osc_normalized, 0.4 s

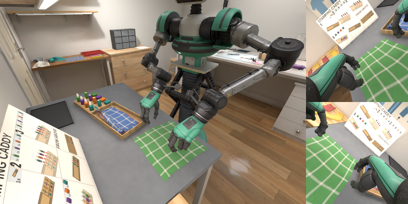R 514 134 71, 2 4 -100, 100 1 2, 35, tips 15 22 124, 24 72 126, 7 72 126, -10 41 66, -22 39 59. L 548 337 75, 1 -6 -100, -97 26 -2, 35, tips 15 -22 124, 24 -72 126, 7 -72 126, -10 -40 66, -21 -39 60. Base. Camera 882 557 512, -57 -63 -52, -74 68 -2

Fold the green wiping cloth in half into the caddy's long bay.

[-0.036, 0.094, -0.152, 0.005, 0.008, -0.037, 0.27, 0.000, 0.000, 0.000, 0.000, 0.000, 0.000, 0.000, 0.000, 0.000, 0.000, 0.000, 0.000, 0.000, 0.000, 0.000, -0.034, 0.077, -0.156, 0.011, 0.007, -0.038, 0.27, 0.000, 0.000, 0.000, 0.000, 0.000, 0.000, 0.000, 0.000, 0.000, 0.000, 0.000, 0.000, 0.000, 0.000, 0.000, 0.000, 0.000, 0.000]
